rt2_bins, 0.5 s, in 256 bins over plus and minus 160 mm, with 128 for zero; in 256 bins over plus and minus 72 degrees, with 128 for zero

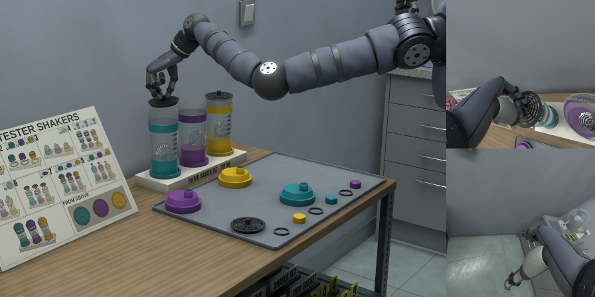R 588 -31 449, 0 0 -100, 100 0 0, 96, tips 15 -12 123, 21 106 124, 4 106 125, -13 107 122, -28 104 102. L 465 752 265, 4 -2 -100, -34 -94 1, 4, tips 15 -35 124, 23 -54 125, 6 -54 126, -10 -43 56, -22 -42 51. Base. Camera -1439 1007 738, 93 -21 -31, -22 -98 0

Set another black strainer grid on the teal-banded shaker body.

0 128 128 128 128 128 128 0 128 128 128 128 128 128 128 128 128 128 128 128 128 128 128 128 127 111 124 126 129 255 128 128 128 128 128 128 128 128 128 128 128 128 128 128 128 128 128 128
